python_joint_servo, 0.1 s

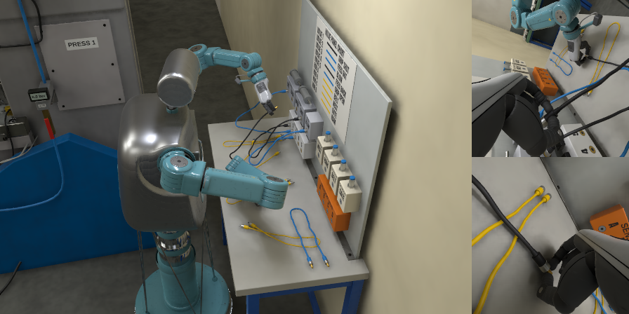R joints 84 14 -114 120 34 -98 104, 383 -60 -1, 2 -26 -97, 100 9 0, 1, tips 18 34 106, 19 56 107, 7 44 69. L joints 109 69 -88 119 108 -56 -50, 459 216 256, 44 0 -90, 0 100 0, 2, tips 18 -34 107, 19 -57 108, 7 -45 63. Torso joints 319. Base. Camera 108 -1332 1245, 10 79 -61, 99 -14 -2
right.servo_j([1.467, 0.241, -1.989, 2.089, 0.588, -1.717, 1.819])
right.gripper.move(0.001)
right.move_thumb(0.018, 0.034, 0.106)
right.move_index(0.019, 0.056, 0.107)
right.move_middle(0.007, 0.044, 0.069)
left.servo_j([1.907, 1.212, -1.541, 2.074, 1.892, -0.982, -0.877])
left.gripper.move(0.002)
left.move_thumb(0.018, -0.034, 0.107)
left.move_index(0.019, -0.057, 0.108)
left.move_middle(0.007, -0.045, 0.063)
torso.move(0.319)
base.move(0.000, 0.000, 0.000)

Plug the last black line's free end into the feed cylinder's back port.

right.servo_j([1.467, 0.240, -1.989, 2.089, 0.588, -1.717, 1.818])
right.gripper.move(0.011)
right.move_thumb(0.018, 0.028, 0.106)
right.move_index(0.018, 0.065, 0.108)
right.move_middle(0.007, 0.044, 0.072)
left.gripper.move(0.000)
left.move_thumb(0.019, -0.044, 0.103)
left.move_index(0.020, -0.048, 0.103)
